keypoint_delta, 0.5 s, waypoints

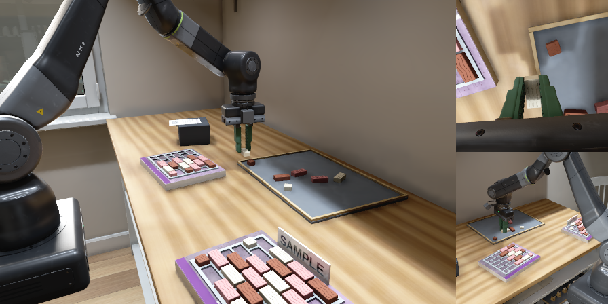R 37 296 901, 0 100 0, 96 0 28, 17. Base. Camera 370, -1 32 95, 100 2 0

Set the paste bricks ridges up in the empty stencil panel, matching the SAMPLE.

R396505556517499502482499499 B500500500
